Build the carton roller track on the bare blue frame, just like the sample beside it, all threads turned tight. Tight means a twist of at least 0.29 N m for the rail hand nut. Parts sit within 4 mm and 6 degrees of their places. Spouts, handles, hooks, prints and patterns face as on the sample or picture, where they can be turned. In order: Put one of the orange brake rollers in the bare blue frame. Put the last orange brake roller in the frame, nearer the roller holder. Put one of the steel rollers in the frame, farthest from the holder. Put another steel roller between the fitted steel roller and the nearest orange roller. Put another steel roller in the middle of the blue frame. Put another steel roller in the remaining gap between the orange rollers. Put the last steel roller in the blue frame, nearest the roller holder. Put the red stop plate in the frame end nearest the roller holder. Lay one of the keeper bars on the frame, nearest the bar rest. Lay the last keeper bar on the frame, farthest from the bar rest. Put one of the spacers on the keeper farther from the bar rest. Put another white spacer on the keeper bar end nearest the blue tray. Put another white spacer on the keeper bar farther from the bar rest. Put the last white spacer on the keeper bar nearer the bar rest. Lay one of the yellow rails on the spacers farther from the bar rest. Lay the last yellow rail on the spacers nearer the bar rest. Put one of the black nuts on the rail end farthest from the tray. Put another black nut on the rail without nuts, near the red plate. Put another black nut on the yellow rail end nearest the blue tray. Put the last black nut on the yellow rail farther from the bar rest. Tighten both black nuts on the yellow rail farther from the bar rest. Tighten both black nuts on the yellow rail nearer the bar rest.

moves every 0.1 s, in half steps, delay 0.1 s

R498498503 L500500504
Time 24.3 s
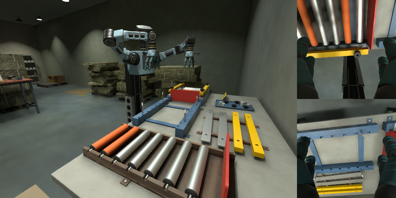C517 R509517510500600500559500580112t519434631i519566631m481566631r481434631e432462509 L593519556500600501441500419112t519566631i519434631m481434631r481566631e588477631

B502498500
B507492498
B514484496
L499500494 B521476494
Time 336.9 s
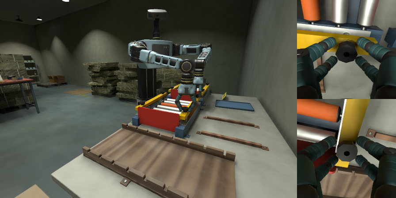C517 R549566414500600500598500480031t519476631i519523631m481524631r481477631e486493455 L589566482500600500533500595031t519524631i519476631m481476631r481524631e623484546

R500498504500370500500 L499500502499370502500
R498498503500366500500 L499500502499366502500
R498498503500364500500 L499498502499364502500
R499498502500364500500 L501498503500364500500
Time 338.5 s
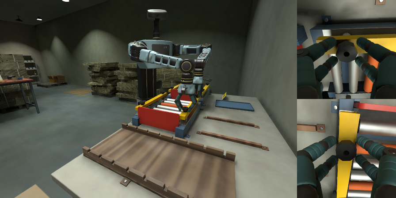C517 R549565414500600501403500524031t519476631i519523631m481524631r481477631e486492455 L589565482500600499463499407031t519523631i519476631m481477631r481524631e624486547

R498498503500364500500 L501500503500364500500e498500499
R499498502500362500500 L499498502500364500500
R498498503501362498500 L499498502499364502500
R498498503501364498500 L499498502499364502500
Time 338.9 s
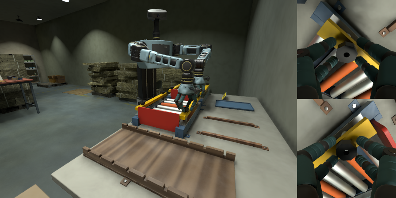C517 R549565414499600500414500448031t519476631i519523631m481524631r481477631e487492455 L589566482501600500540499408031t519523631i519476631m481477631r481524631e623486547

R498498503501364498500 L501498503499364502500
R501498503498364499500 L500498504500364500500e498500499
R501498503498364499500 L500498504500364500500
R501498503500364500500 L498498503500364500500
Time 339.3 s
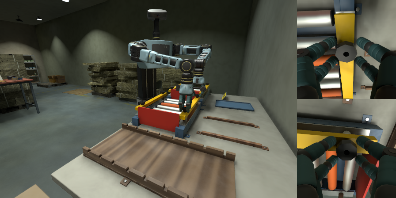C517 R549565414500600500467500406031t519476631i519523631m481524631r481477631e486492455 L589565482501600500589499454031t519523631i519476631m481477631r481524631e624486547

R498498503500364500500 L499498502499362502500
R498498503500364500500 L499498502499362502500
R498498503500368500500t500507500i500494500m500494500r500506500 L501500503499368502500t500494500i500506500m500506500r500494500e498500496
R500498504500396500500t500504499i500497499m500498499r500502499 L501500503499398502500t500495500i500504500m500504500r500495500
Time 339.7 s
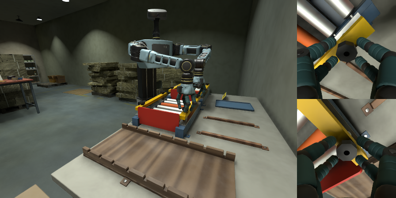C517 R549565414500600500552500414031t519477631i519523631m481524631r481477631e486492455 L589565482501600500592499540031t519523631i519476631m481477631r481523631e623487547

R500496504500430500500t500507498i500490497m500490497r500510497 L501500503499432502500t500495498i500508498m500508498r500492498
R501496503500464500500t500505500i500495500m500495500r500505500 L501498503500464500500t500496500i500504500m500504500r500496500
Rm500497501r500503501 Lt500496500i500504500m500504500r500496500
Rt500503501i500501501m500503501r500502501 Lt500497501i500503501m500503501r500497501
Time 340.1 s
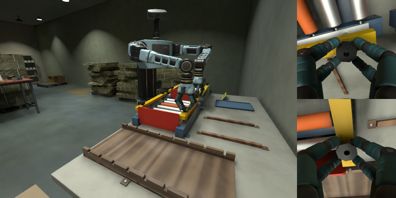C517 R549565414500600500581500441016t519484631i519516630m481517630r481484630e486492455 L589565482500600500569500572017t519517630i519483630m481484630r481516630e623486547

Rt500498500i500503500r500503500 Lt500496500i500504500m500504500r500496500
R498500503t500504498i500494498m500494498r500505498 Lt500499500i500502500m500501500r500498500
Rt500509496i500487495m500486495r500511495 Lt500494498i500508497m500509497r500491497
Rt500507498i500489497m500488497r500509497 Lt500489495i500516493m500517492r500484492
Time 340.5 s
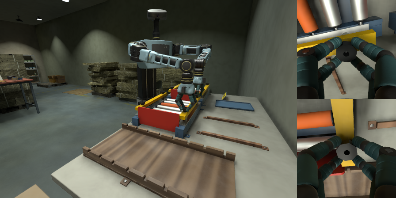C517 R549565414500600500581500442012t519486630i519514630m481516630r481487630e486492455 L589565482501600500569499573013t519514631i519485631m481485631r481514631e623486547

R501498503500524500500t499508497i500489496m500487496r500511496 L499500502500524500500t500486493i500521489m500522489r500479489
R500498504500566500500t499509497i500487495m500486495r500513495 L499498502500566500500r500481491
R500498504500604500500 L498498503500604500500
R498498503500626500500 L498498503500626500500t499488495i500519491m500519491
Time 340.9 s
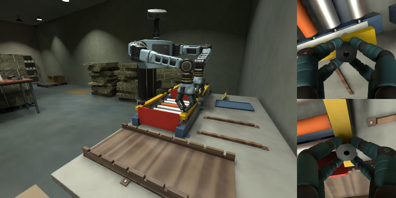C517 R549565414500600500568500427010t519487630i519513630m481515630r481488630e486492455 L589566482500600500582499557009t519512630i519487630m481487630r481512630e623486547

R498498503500634500500t500510496i500486494m500484493r500514494 L500498504500634500500r500482491
R498498503500636500500t500512495i500484493m500482492r500516492e509496501 L500498504500636500500
R498498503500636500500t500513494i500482491m500480490r500518491 L500498504499636497500
R498498503499636502500 L500498504499636497500
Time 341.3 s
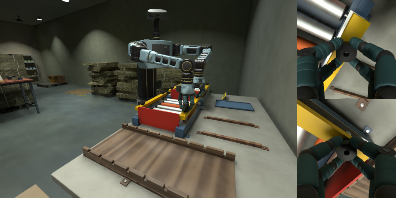C517 R549565414500600501489501401009t519487630i519512630m481514630r481488630e486492455 L589566482500600500597500475009t519512630i519487630m481487630r481512630e624486547

R498498503499638502500m500480491 L500498504499636497500
R498498503499638502500t499512495i500483492 L500498504501636498500
R498498503498638499500 L500498504501636498500
R498498503498636499500 L501498503501636498500
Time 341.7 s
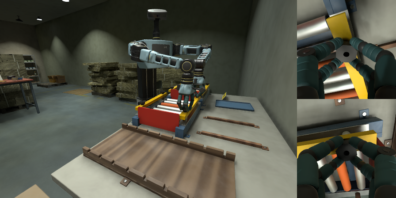C517 R549565414499600501428500431008t520488630i519512629m481514630r481488630e487492455 L589566482501600500559499420009t519512630i519487630m481487630r481512630e624486547

R498498503500636500500 L501498503500636500500
R500498504499636502500 L501498503500636500500e498494496
R500498504499638502500 L501498503500636500500
R500498504499638502500 L501498503499636497500
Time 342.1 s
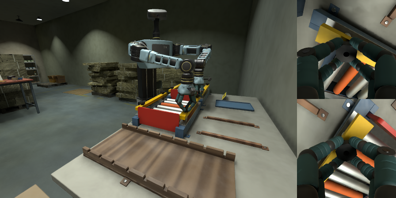C517 R549565414500600500401500512007t520488630i519511629m481514630r481488630e486492455 L589566482500600500476500403009t519512630i519487630m481487630r481512630e623486547

R500498504500636500500 L501498503499636497500
R500498504500636500500 L501498503498636499500
R500498504500636500500 L501498503500636500500
R500498504499638502500 L501498503500636500500
